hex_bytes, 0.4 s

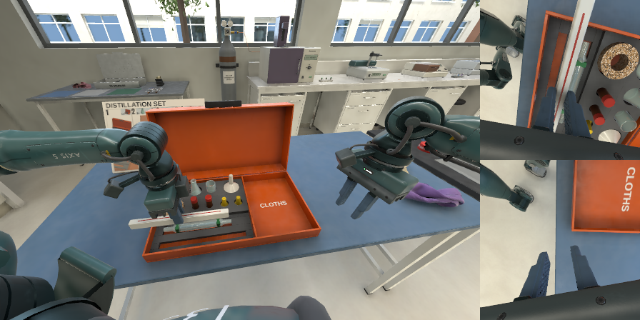R 249 306 240, -12 99 -5, -39 0 92, 30. L -152 352 249, 5 100 1, -15 0 99, 13. Base. Head 20 36. Camera 471, 0 59 81, 100 0 0

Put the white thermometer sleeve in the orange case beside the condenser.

800800800800800800BA3646796954800800800EAC800800800800800
